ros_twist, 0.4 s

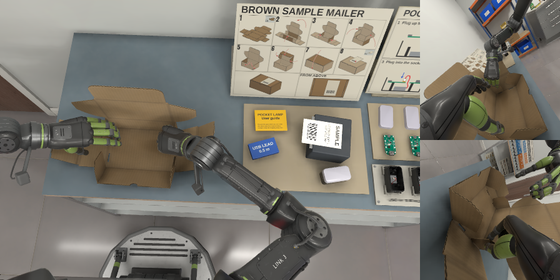R 472 -116 58, 51 -3 -86, 5 100 -1, 0, tips 15 41 124, 17 53 125, 7 45 62, -10 43 56, -22 42 50. L 414 69 160, 7 -34 -94, -21 91 -35, 88, tips 15 5 124, 21 -99 126, 4 -98 125, -12 -100 122, -28 -99 105. Base. Camera 163 -228 1014, 31 1 -95, 2 -100 0

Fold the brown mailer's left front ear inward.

right_twist: {linear: {x: 0.000, y: 0.000, z: 0.000}, angular: {x: 0.00, y: 0.00, z: 0.00}}
right_gripper: {position: 0.000}
right_thumb: {thumb_x: 0.000, thumb_y: 0.000, thumb_z: 0.000}
right_index: {index_x: 0.000, index_y: 0.000, index_z: 0.000}
right_middle: {middle_x: 0.000, middle_y: 0.000, middle_z: 0.000}
right_ring: {ring_x: 0.000, ring_y: 0.000, ring_z: 0.000}
right_little: {little_x: 0.000, little_y: 0.000, little_z: 0.000}
left_twist: {linear: {x: -0.073, y: 0.066, z: 0.005}, angular: {x: -0.40, y: -0.16, z: -0.41}}
left_gripper: {position: 0.088}
left_thumb: {thumb_x: 0.000, thumb_y: 0.000, thumb_z: 0.000}
left_index: {index_x: 0.000, index_y: 0.000, index_z: 0.000}
left_middle: {middle_x: 0.000, middle_y: 0.000, middle_z: 0.000}
left_ring: {ring_x: 0.000, ring_y: 0.000, ring_z: 0.000}
left_little: {little_x: 0.000, little_y: 0.000, little_z: 0.000}
cmd_vel: {linear: {x: 0.000, y: 0.000}, angular: {z: 0.000}}
